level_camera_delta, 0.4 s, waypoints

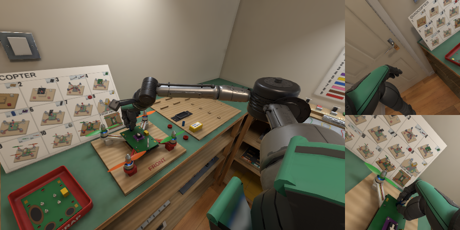R -136 360 472, 1 100 5, -70 -3 72, 5, tips 15 35 124, 23 55 126, 6 56 125, -10 43 56, -22 42 51. L -464 217 -38, -1 100 1, 71 1 -71, 96, tips 15 12 123, 21 -106 124, 4 -106 125, -13 -107 122, -28 -104 102. Base. Head -46 26. Camera 1303, 5 52 85, 99 -10 0

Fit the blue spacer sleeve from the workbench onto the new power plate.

R500500500500500500507t500497500i500504500m500504500r500499500l501499500 L500500500 B500500500 E501500
